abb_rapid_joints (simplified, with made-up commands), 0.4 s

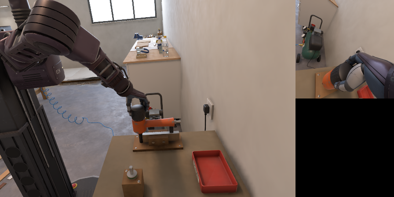R joints 116 51 -147 128 33 -31 75, 425 -147 173, -1 -1 -100, 83 56 -2, 49, tips 14 9 105, 18 70 105, 2 71 105, -10 65 102, -23 66 91. Torso joints 720. Base. Camera 398 -809 524, 11 90 -41, 98 -15 -9
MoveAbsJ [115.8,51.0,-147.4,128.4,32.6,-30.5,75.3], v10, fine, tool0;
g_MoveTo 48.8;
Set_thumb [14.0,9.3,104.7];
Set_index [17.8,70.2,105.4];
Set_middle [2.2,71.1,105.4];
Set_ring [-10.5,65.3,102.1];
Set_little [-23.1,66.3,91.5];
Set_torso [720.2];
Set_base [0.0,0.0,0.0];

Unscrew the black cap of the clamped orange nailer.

MoveAbsJ [116.0,52.8,-147.1,121.3,69.4,-16.0,20.7], v80, fine, tool0;
g_MoveTo 33.7;
Set_thumb [12.7,42.9,95.7];
Set_index [16.8,50.3,102.4];
Set_middle [3.2,60.2,103.4];
Set_ring [-10.2,61.3,101.5];
Set_little [-23.1,66.1,91.5];
Set_base [-0.2,0.0,0.0];
